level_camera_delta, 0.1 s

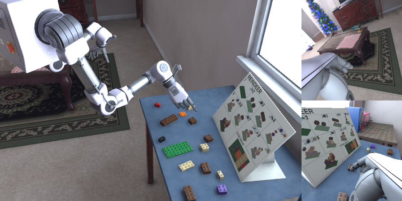R 173 799 1061, 45 86 24, 36 7 -93, 67, tips 15 -11 123, 25 99 126, 5 43 74, -11 40 67, -27 38 60. L -330 799 1561, 8 99 9, 76 0 -65, 96, tips 15 12 123, 26 -105 124, 5 -106 125, -16 -106 122, -40 -102 103. Base. Camera 1664, -1 59 81, 100 2 0

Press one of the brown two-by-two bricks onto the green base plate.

R502532501500502500486t500511501i499488500m500500500r500500500l500500500 L500500500 B500500500
